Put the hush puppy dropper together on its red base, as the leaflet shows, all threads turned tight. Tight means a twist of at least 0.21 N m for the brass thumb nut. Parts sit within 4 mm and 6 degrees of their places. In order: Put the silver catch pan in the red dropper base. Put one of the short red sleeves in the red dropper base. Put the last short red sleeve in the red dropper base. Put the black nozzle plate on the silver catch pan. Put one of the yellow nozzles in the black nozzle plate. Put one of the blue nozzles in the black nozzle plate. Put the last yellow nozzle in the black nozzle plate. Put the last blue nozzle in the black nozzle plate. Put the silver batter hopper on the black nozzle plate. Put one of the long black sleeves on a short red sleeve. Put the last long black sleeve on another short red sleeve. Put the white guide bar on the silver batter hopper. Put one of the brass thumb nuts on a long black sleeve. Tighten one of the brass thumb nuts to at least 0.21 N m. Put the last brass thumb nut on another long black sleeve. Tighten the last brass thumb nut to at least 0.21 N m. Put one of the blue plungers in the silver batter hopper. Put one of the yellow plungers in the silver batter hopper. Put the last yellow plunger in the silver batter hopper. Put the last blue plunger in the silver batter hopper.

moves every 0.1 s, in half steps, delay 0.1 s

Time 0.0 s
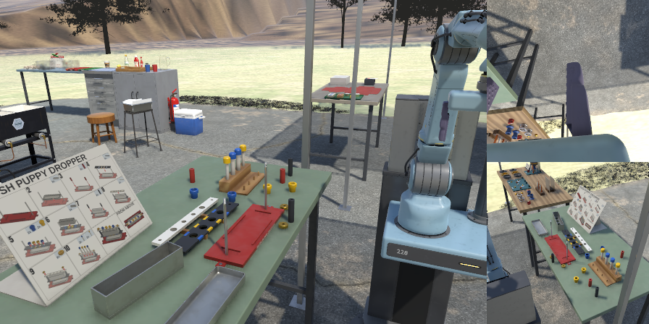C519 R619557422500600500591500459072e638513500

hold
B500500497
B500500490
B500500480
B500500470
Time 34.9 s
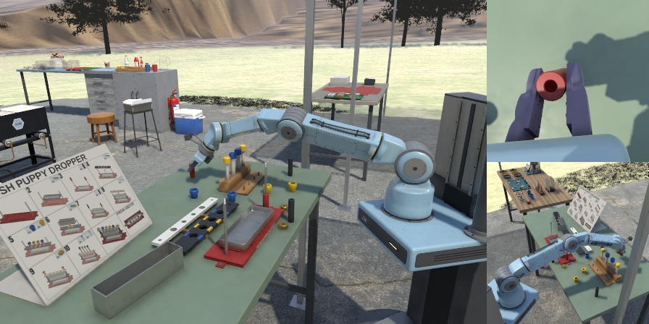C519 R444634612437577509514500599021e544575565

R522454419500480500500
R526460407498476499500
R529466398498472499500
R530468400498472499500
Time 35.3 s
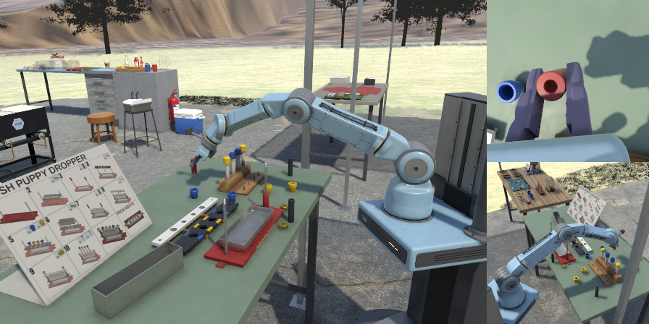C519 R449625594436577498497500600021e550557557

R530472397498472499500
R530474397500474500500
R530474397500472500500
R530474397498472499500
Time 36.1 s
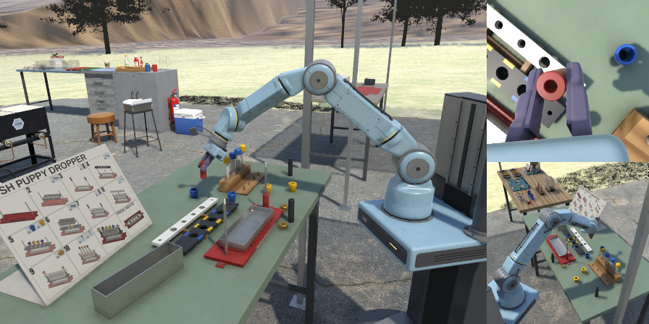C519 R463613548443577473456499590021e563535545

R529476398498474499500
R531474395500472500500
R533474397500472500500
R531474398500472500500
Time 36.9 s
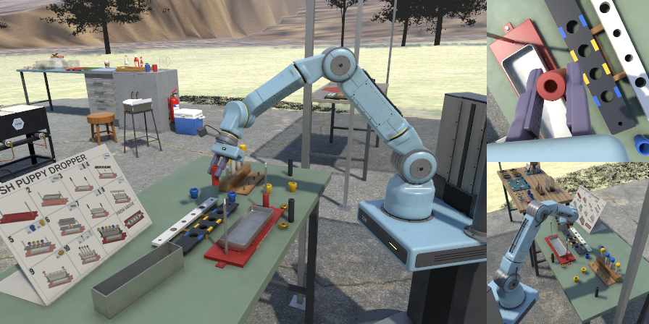C519 R477602503459577451423500564021e571527531

R532476404500474500500
R528476408500476500500
R523480423500480500500
R519484437500484500500
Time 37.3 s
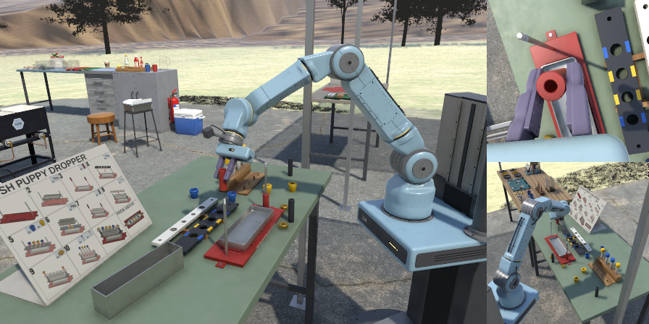C519 R484597482469577445412500548021e573526524

R514490459500488500500
R508494475498492499500
R503498490
hold
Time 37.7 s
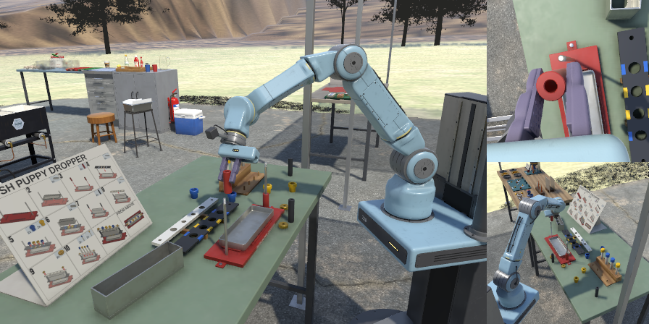C519 R486595475474577442409500542021e573526522

hold
hold
R493500489502500501500
R488500480
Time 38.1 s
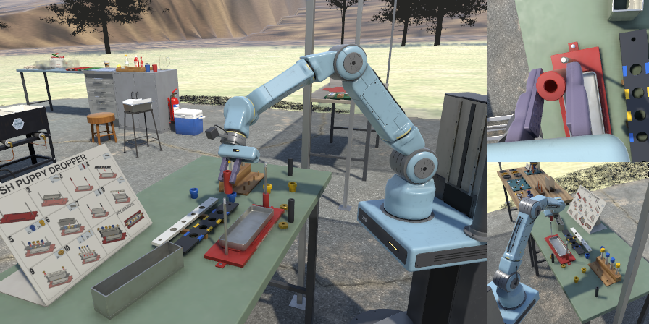C519 R486595473474577442409500541021e573526522

R490504478500500503500
R491504482
R495506490
R498512499e495504506
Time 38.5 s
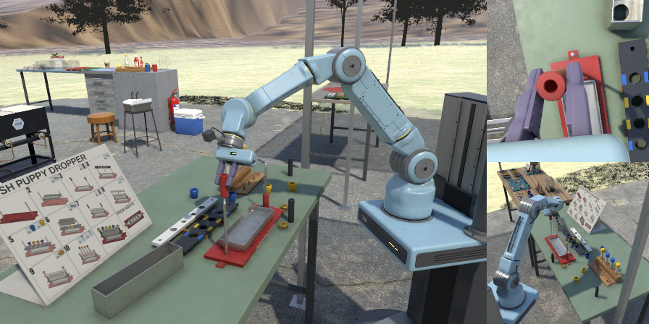C519 R484596469473577442409499541021e571528520

R500516503e494504508
R500520500e493506505
R500532497
R500548500
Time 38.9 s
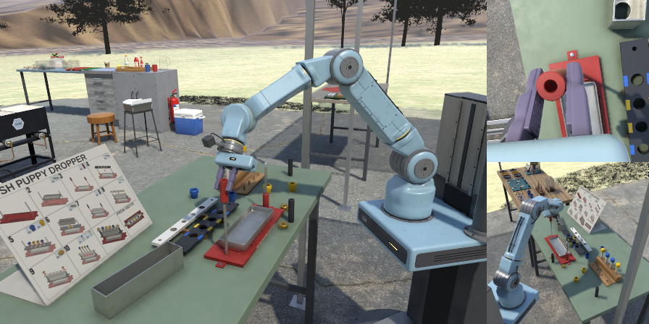C519 R484601469473577443409499541021e569529521

R502570501
R500586500
R499594502
R500596500
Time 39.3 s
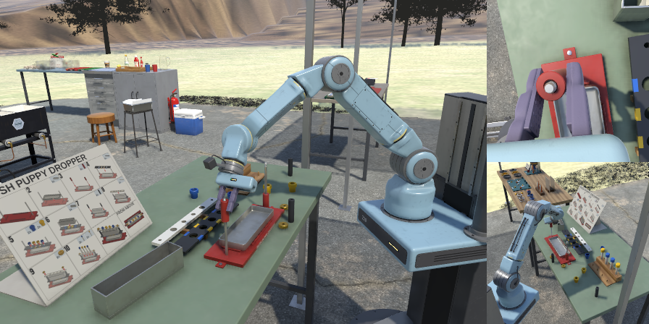C519 R484619470473577442409499541021e562536522

R502592501
R502580501
R502562501
R500544500
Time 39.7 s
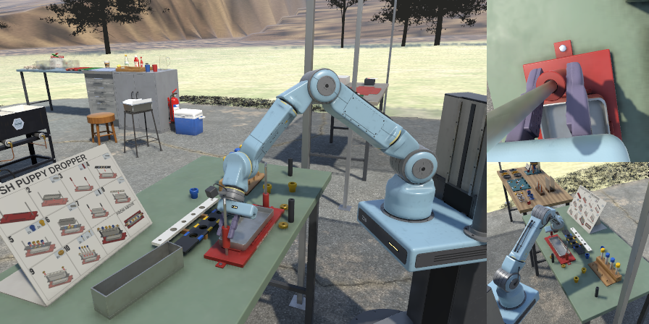C519 R484636470473577442409499541021e555544525

R500526500
R500514500
hold
hold
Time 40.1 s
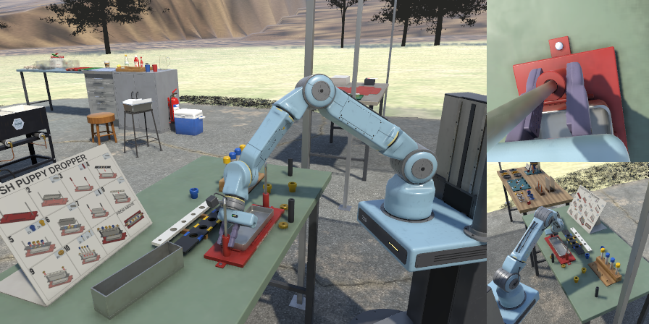C519 R484640470473577442409499541021e553547526

R500504500500500500511
hold
hold
hold
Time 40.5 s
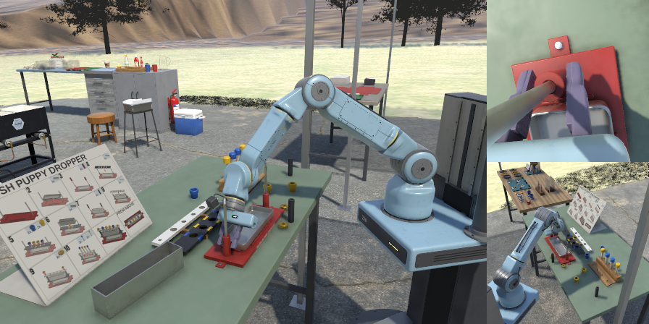C519 R484641470473577442409499541032e552547526

hold
hold
R499490502500500500539
R496480502
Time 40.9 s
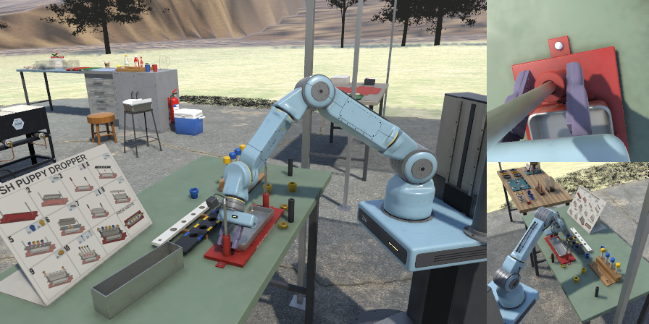C519 R484640470473577442409499541032e553547526

R496464502
R499452502501500498500
R498444506504500498500
R494448510505500497500
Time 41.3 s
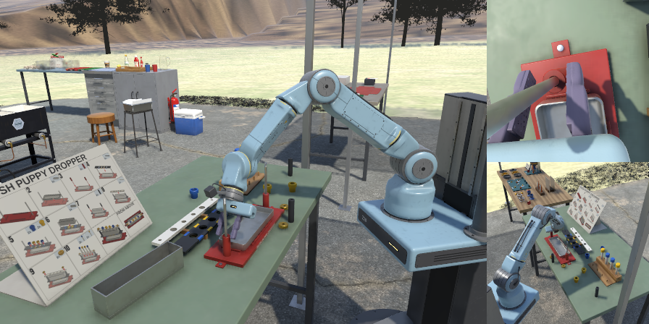C519 R483632470473578443409499541033e556543524

R488468524510500495500
R482488534514502493500
R476506547521502491500
R471516559525500489500
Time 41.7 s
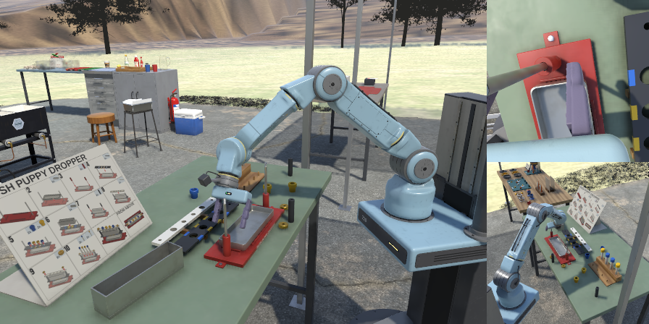C519 R479626478477585452409499542071e559540518

R466524568527500486500
R462530575531502485500
R464534577531502485500
R465534575531502485500
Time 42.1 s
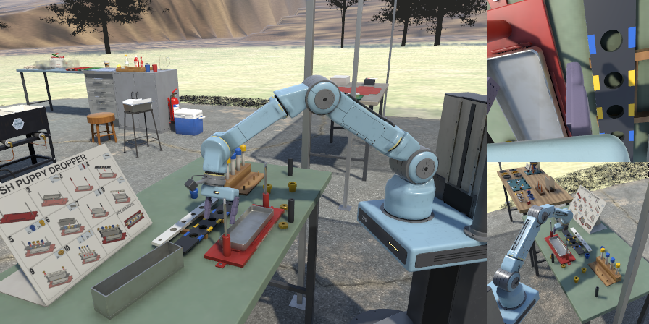C519 R472632494487595472409500542071e552550514

R465532575531502485500
R466528568530500486500
R471524559525500489500
R480520546518502491500
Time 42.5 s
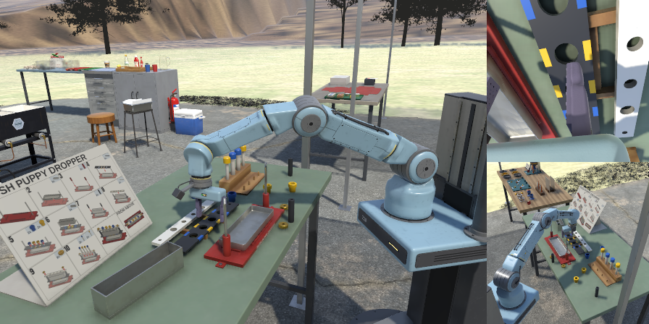C519 R464639509497600494410500543071e544565513

R487514531512502495500
R490508518508500496500
R496504507
hold
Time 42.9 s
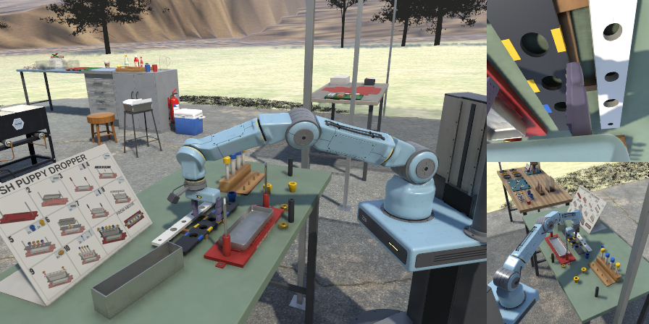C519 R462641514500600500410500543071e541571514

hold
hold
R502508504
R504516511
R505522512
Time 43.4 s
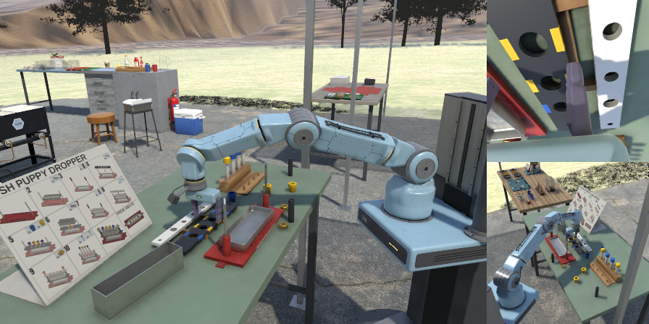C519 R462642514500600500410500543071e541571515

R504520508
R503518503
R502516501
R501512498
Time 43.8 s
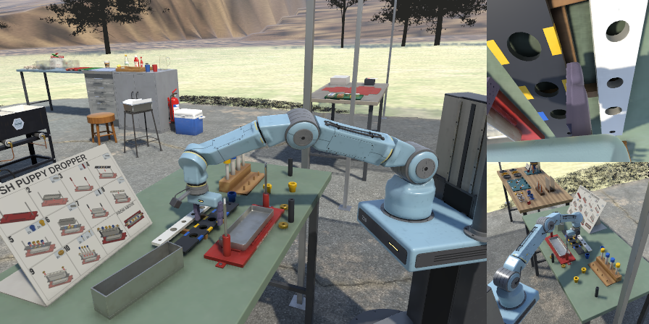C519 R463646516500600500410500543071e541572515

R503510500
R503506500
hold
hold
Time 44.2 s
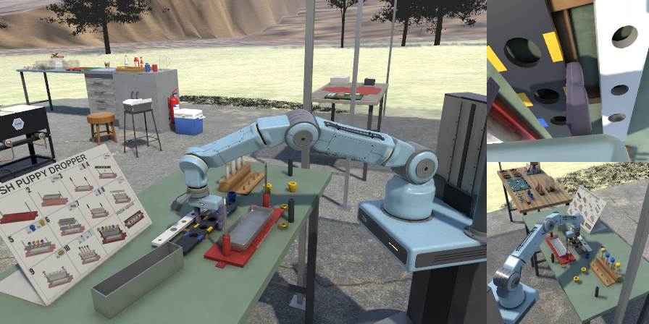C519 R464648516500600500410500543071e541572515

R500500500500500500473
hold
hold
hold
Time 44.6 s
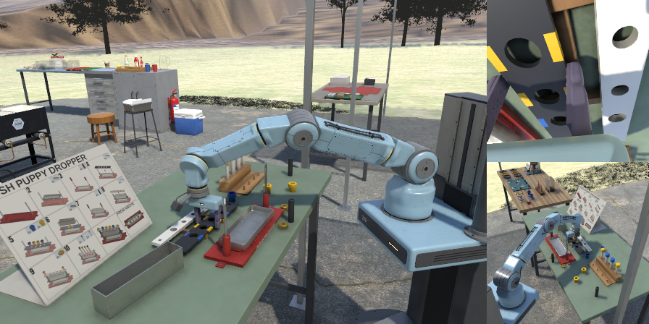C519 R464648516500600500410500543055e541572515

hold
hold
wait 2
R500490500
R501480498
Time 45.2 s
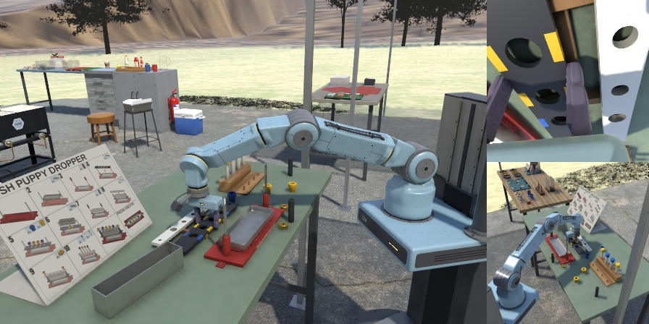C519 R464647516500600500410500543055e541572515

R505462497
R510444498
R520424496e525442505
R531414492498498499500e534430500
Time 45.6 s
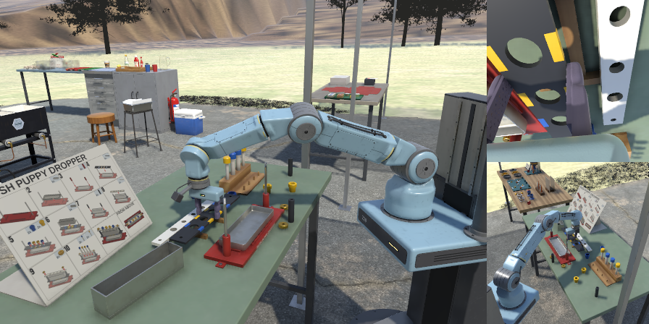C519 R466636515500600500410500543055e545563515

R539406491e542424494
R543404489e546424492
R546402489e551428493
R544406488e549436495
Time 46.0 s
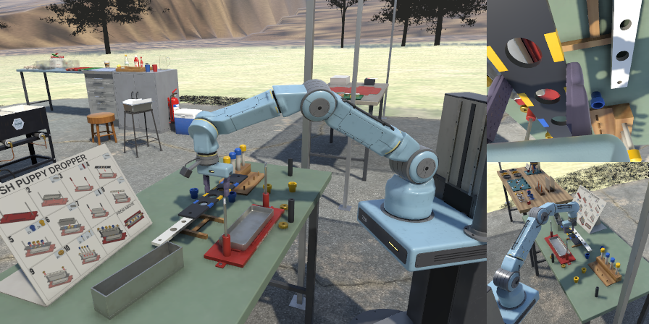C519 R475615513500600499409500542055e555547513

R542416488501498498500e545444496
R540430490
R543458489
R549482489500500500500
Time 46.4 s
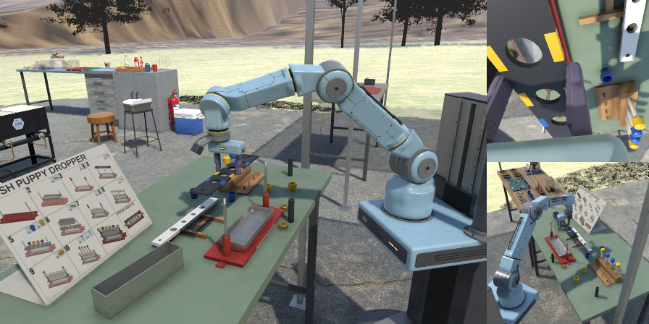C519 R485601510500600500409500541055e565535512

R551502486
R550514487501498498500
R536514491
R522508495
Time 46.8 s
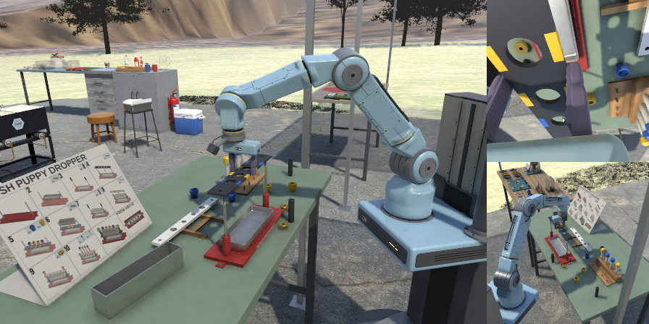C519 R495602508500600501408500540055e572528510

R511504496
hold
hold
hold
R500502500
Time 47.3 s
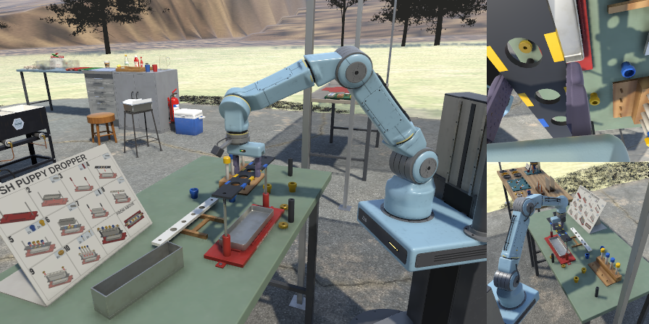C519 R496603508501600501408500540055e573528510

R500506500
R500510500499502502500
R500510500
R500510500500500500500
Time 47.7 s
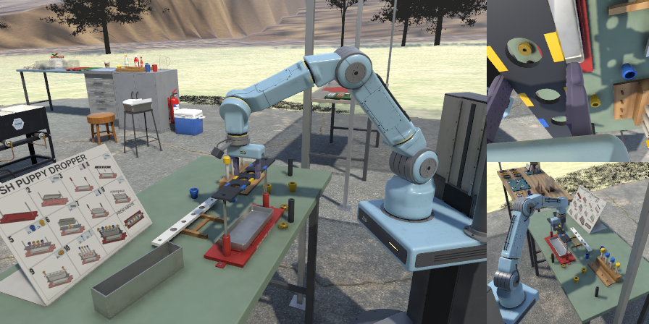C519 R496605508500600500409500541055e573528510

R500510500
R500510500
R500510500
R500510500
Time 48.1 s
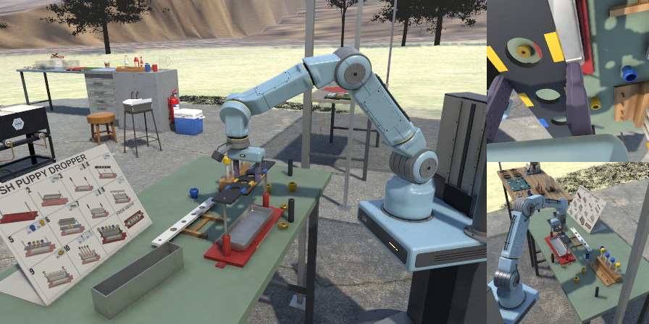C519 R496607508500600500409500541055e572529510

R500510500
R501510498
R501508498
R503504500
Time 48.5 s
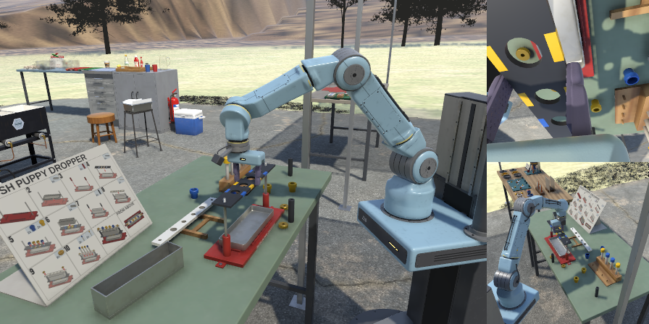C519 R496610507500600500409500541055e572529510

R502502501
R499500502
R497500503
R497500500
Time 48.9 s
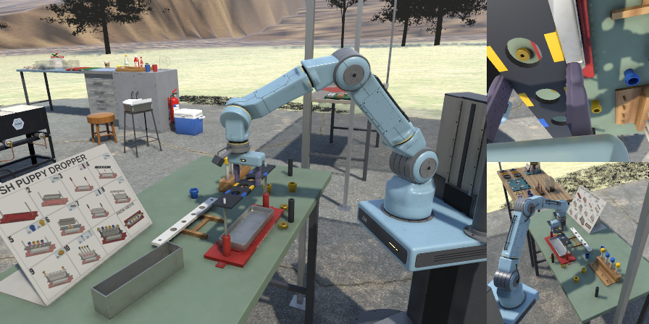C519 R496610508500600500409500541055e572529510

R498502499
R500504497
R502504501
R502502501
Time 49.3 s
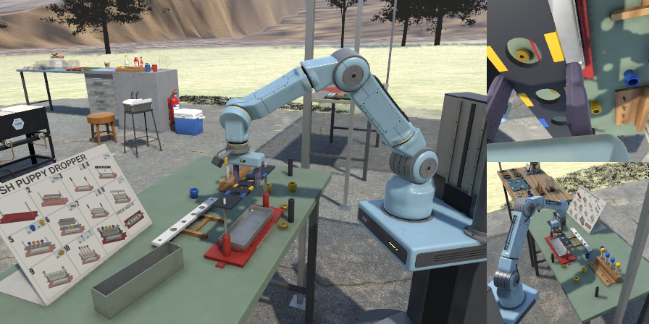C519 R496611508500600500409500541055e571530509

hold
hold
R500510500
R500522500
R500540500
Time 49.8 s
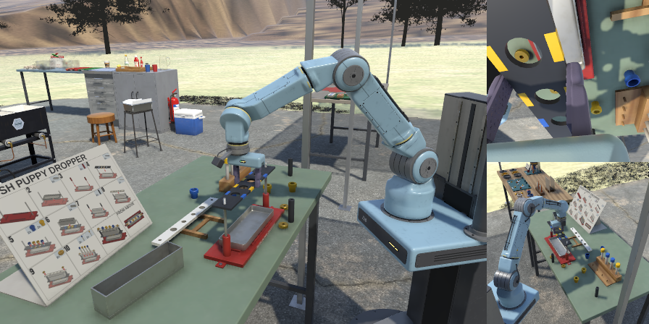C519 R496613508500600500409500541055e571530509

R500552500
R500564500
R501568498
R500558500
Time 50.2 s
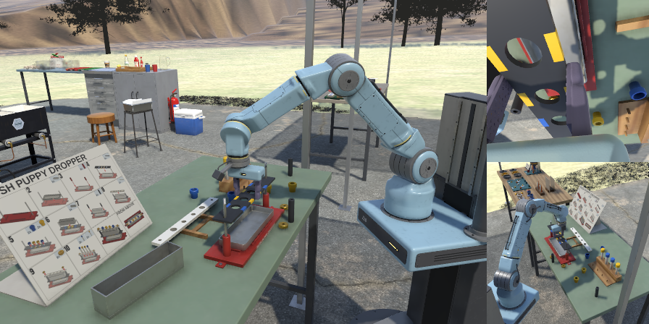C519 R496625508500600500409500541055e566535508

R500540500
R502524501
R502514501
R500506500
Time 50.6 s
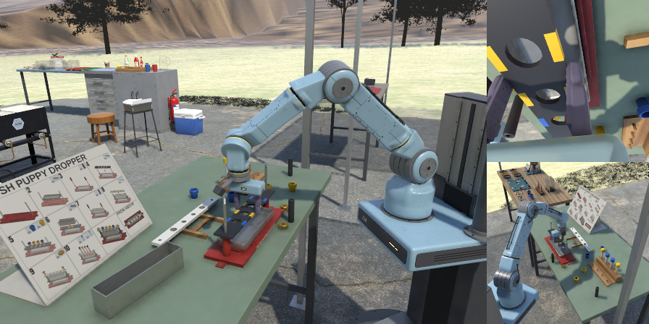C519 R496633508500600500409500541055e564537507

hold
hold
R500500500
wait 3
R500500500500500500511
hold
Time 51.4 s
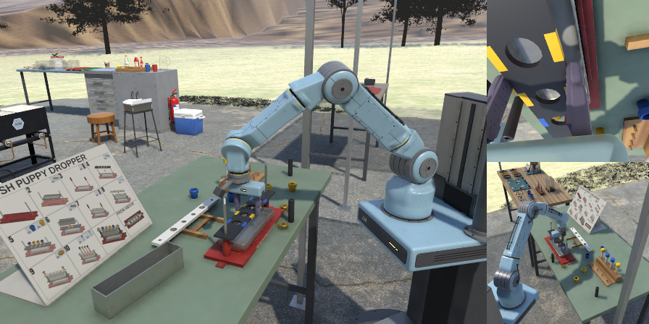C519 R496633508500600500409500541055e564538507

hold
hold
hold
hold
R499492502
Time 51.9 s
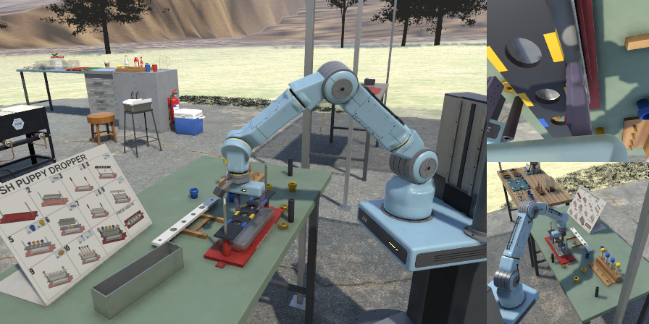C519 R496633508500600500409500541066e564538507

R496482502
R498464506499498502500
R502448513499492502500
R509434529497484500500
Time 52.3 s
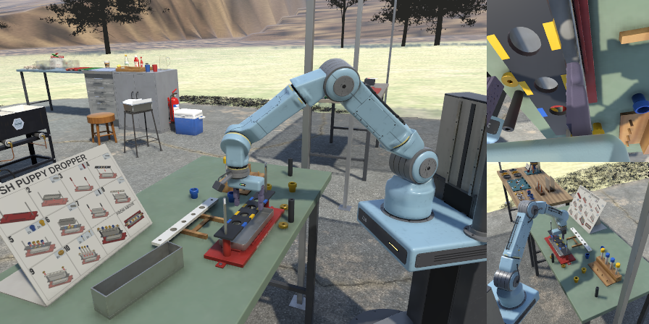C519 R496626509499600500408500538066e567534509

R515428544496476502500
R519426558494470500500
R521428562493466502500
R519432564492464501500
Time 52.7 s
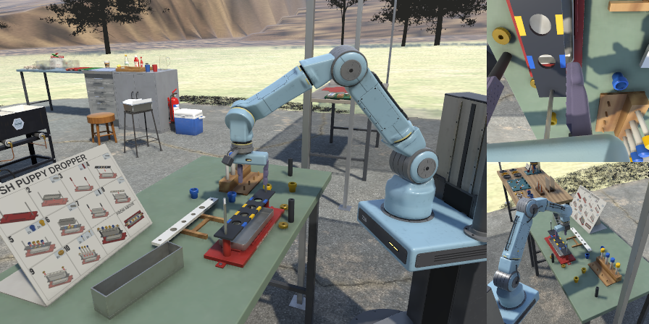C519 R500610521499600495402499518066e574525519

R522436563493464499500
R521456562493466499500
R521476562493466499500
R522502563493464499500
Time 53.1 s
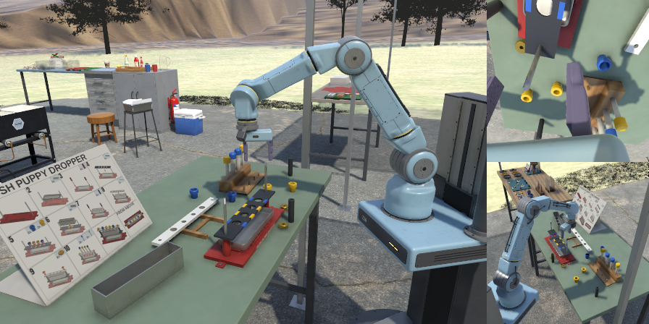C519 R504600534501599490400500491066e579521530

R522524563493464499500
R521546562494466498500
R522560563494466498500
R524568562493464496500
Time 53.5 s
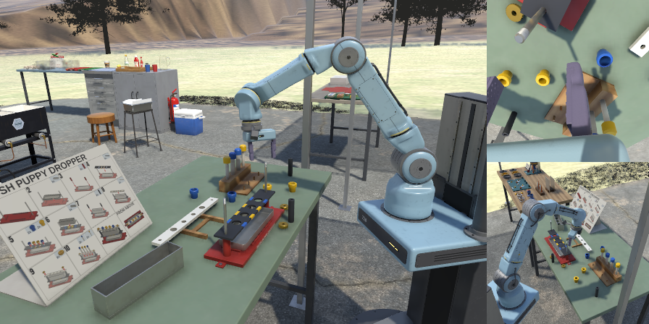C519 R509609548505599485407500464066e577522539

R524570565493464496500
R524572565494464498500
R522568563495466496500
R524568562495466496500
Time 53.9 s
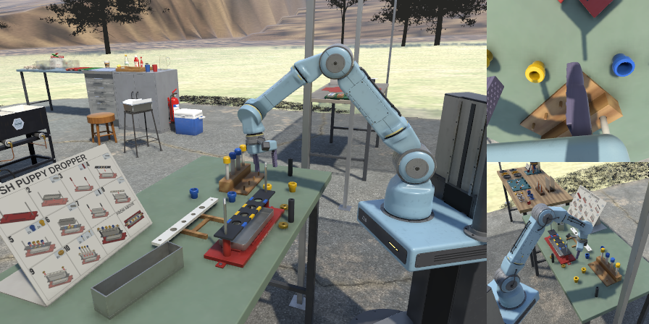C519 R514624563512598483420500440066e571529550

R522564558495468496500
R520554551495474496500
R513542540498480496500
R509528526500486497500
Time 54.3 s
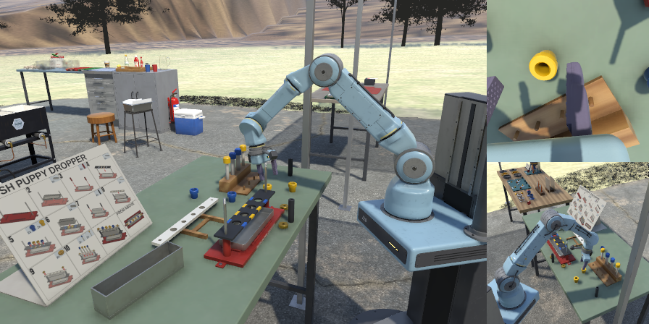C519 R518636574519597483433500425066e567535558

R506516515498490499500
R502506507
hold
hold
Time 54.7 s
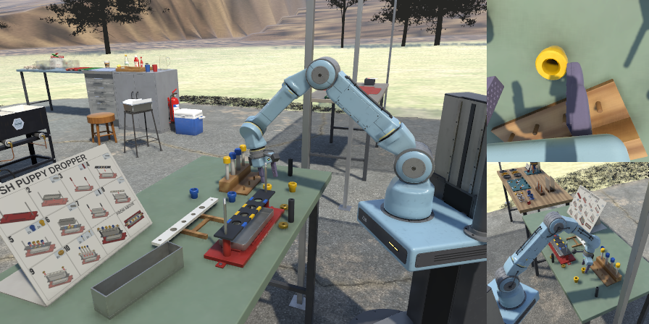C519 R519638576520597483437500422066e566537560

hold
R502510501500500500483
R503520500
R500524500
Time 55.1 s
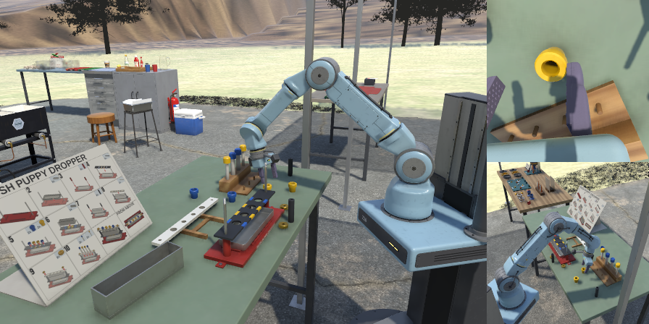C519 R519641576520596483437500422055e565538560

R500522500
R502520501
R503516503
hold
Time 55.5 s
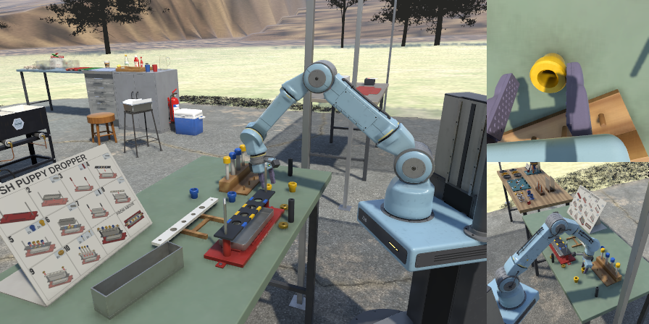C519 R519645576520596483437500422049e563540561

hold
hold
R500500500502500501475
hold
hold
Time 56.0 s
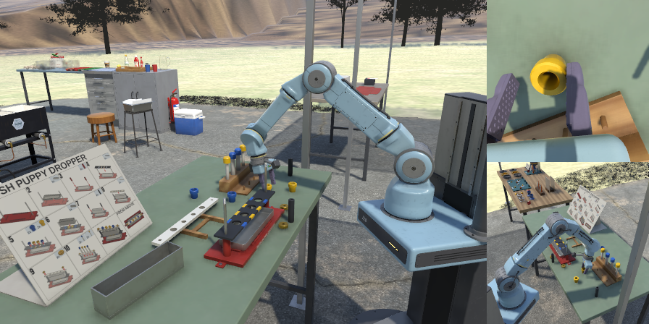C519 R519645576520597484437500422044e564540561

hold
hold
hold
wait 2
R500492500
